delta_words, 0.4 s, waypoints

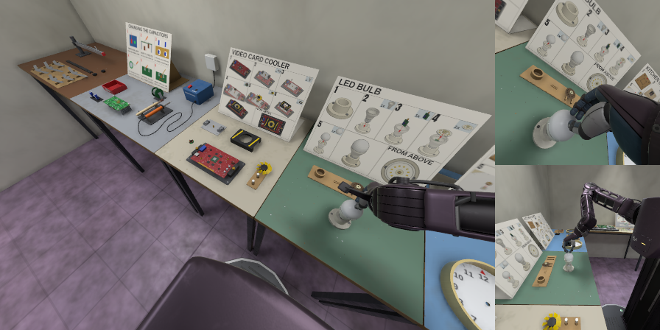R 304 424 185, 0 100 0, 69 0 72, 7, tips 13 31 103, 19 51 105, 5 51 104, -9 34 55, -18 33 50. Base. Camera 550, 0 80 60, 100 0 0

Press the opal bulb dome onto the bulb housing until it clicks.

R down 2 open 11t499493502i500504501m500504501r500500501l500500500 B500500500
